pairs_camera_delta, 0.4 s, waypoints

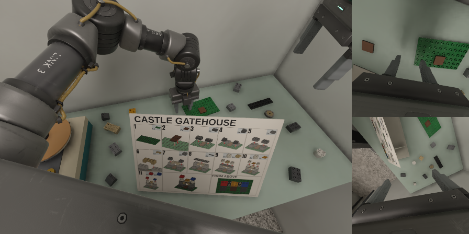R 290 -114 347, 0 57 82, 8 -82 57, 110. L 32 -37 714, 0 57 82, 96 -23 16, 50. Base. Camera 625, 0 -57 -82

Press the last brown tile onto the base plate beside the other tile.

R: position x=+0 y=+0 z=+0 | L: position x=-125 y=+41 z=-14 rotation rx=+0.0 ry=+4.8 rz=+6.9 grip=+4 | base forward=+0 left=+0 turn_left=+0.0
